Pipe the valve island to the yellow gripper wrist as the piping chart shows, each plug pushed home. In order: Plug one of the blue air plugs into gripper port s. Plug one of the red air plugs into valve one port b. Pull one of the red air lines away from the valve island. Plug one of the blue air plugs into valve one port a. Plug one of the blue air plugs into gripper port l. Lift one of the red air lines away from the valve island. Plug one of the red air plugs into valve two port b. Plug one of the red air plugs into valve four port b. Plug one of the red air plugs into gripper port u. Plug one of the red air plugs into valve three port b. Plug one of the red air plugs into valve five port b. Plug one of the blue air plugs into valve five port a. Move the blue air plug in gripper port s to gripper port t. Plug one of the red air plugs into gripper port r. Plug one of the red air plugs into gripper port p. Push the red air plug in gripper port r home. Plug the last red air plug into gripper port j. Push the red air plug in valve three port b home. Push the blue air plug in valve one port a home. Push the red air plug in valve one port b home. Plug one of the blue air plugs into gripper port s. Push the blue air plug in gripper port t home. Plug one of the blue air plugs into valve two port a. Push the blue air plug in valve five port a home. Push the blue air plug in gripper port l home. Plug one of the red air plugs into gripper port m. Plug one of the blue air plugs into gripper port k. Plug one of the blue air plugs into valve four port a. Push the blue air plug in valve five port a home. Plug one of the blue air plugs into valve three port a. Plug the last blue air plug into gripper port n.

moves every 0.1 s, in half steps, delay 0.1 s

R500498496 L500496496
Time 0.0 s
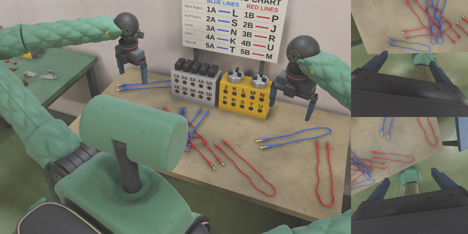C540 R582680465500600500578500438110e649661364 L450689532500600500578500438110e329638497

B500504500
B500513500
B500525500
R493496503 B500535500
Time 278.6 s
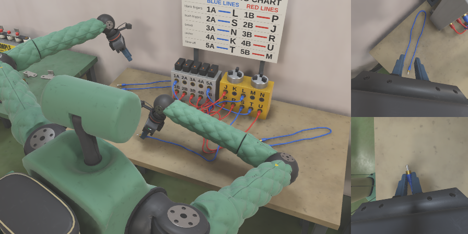C540 R454759529453587514528500596012e582731450 L433727634541591508520500402028e317679542

R537444545499544498500
R543462559499556498500e502472510
R546470565501560497500e497476512
R548472564500562500500e493480514
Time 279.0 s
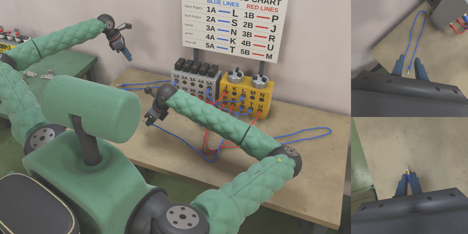C540 R463750541461588529561500580012e583725451 L433727634541591508520500402028e317679542

R548472564500562500500
R548472564499562498500
R547472562501562497500
R548472559501562497500
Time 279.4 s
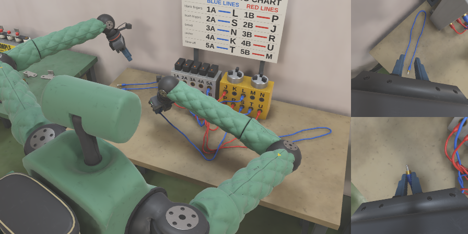C540 R472745555478588542589500545012e581720455 L433727634541591508520500402028e317680542

R548472559499562498500
R548472559499562498500
R549474557500562500500e462478538
R549472557500562500500
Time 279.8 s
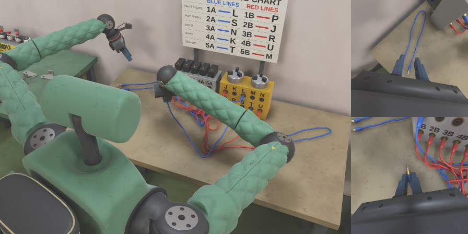C540 R483740568499589547600500502012e576716460 L433727634541591508520500402028e317679542

R549472557499560498500
R547478557499558498500
R541494554500542500500
R536508554500526500500e464496526
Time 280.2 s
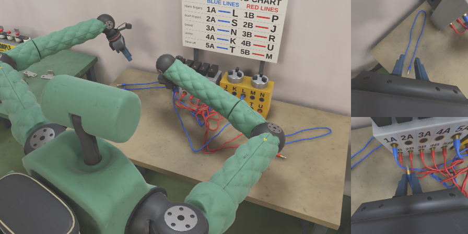C540 R492737581517589543593500463012e569712467 L433727634541591508520500402028e317679542

R529520548502512499500
R521522541502504499500
R512516521
R505504506
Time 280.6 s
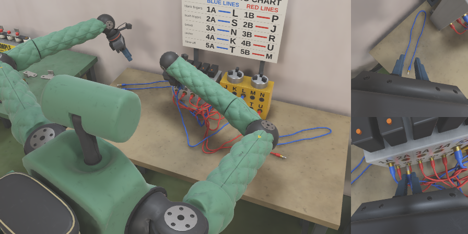C540 R497741589519589542591500458012e565712469 L433727634541591508520500402028e317679542

hold
R499496498
hold
hold
hold
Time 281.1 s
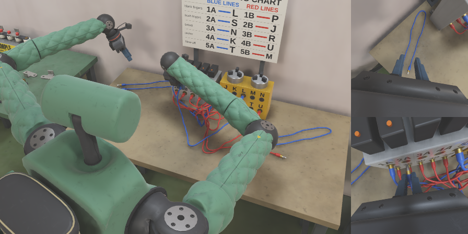C540 R497742590519589542591500458012e565712469 L433727634541591508520500402028e317679542

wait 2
R501496497
R503496501498500501500
R503496505
R503494507
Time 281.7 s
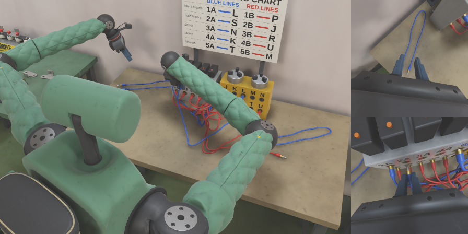C540 R497742591519589541591500458012e565712470 L433727634541591508520500402028e317679542

R503494507
R505496506
R505496506
R505496506
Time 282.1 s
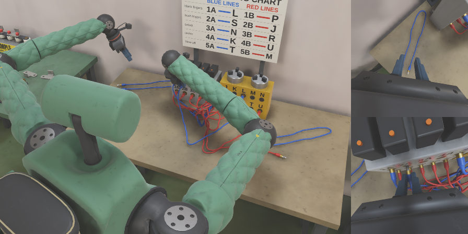C540 R498741593519589541591500459012e564712470 L433727634541591508520500402028e317679542

R505496506
R506496508
R506498508
R506498508
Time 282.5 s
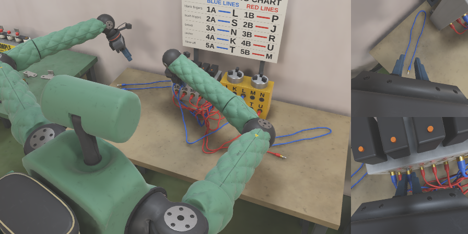C540 R499741594519589541591500459012e563711471 L433727634541591508520500402028e317679542

R507498510
R509498514
R508498512
R506498508
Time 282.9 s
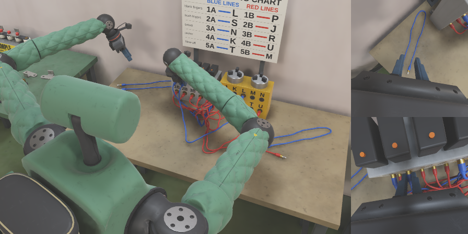C540 R499741595519590540591500459012e562711471 L433727634542591508520500402028e318679542

hold
hold
R503498501
R500496496
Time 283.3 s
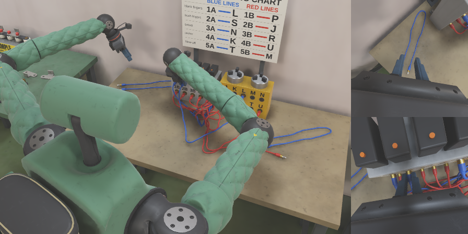C540 R499741595519590540591500459012e562711471 L433727634542591508520500402028e318679542

hold
R500496496
hold
hold
